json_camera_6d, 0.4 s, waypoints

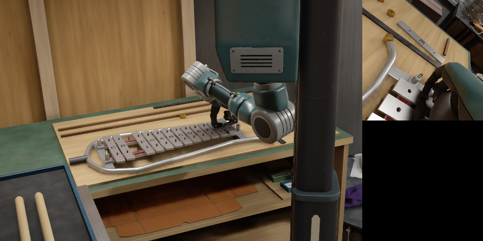R 145 22 1723, 3 91 41, 93 -18 32, 11, tips 18 28 107, 18 64 108, 6 45 63, -10 43 56, -22 42 51. Base. Camera 692, -5 -93 -37
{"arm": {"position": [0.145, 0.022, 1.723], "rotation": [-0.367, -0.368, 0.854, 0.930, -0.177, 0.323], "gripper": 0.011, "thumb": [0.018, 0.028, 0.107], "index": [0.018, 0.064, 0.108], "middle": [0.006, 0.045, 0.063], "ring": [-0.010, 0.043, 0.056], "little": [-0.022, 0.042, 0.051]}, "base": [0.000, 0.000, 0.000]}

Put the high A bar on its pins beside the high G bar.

{"arm": {"position": [0.144, 0.022, 1.723], "rotation": [-0.368, -0.368, 0.854, 0.929, -0.178, 0.323], "gripper": 0.016, "thumb": [0.018, 0.025, 0.107], "index": [0.018, 0.069, 0.108], "middle": [0.006, 0.045, 0.064], "ring": [-0.010, 0.043, 0.057], "little": [-0.021, 0.041, 0.052]}, "base": [0.000, 0.000, 0.000]}
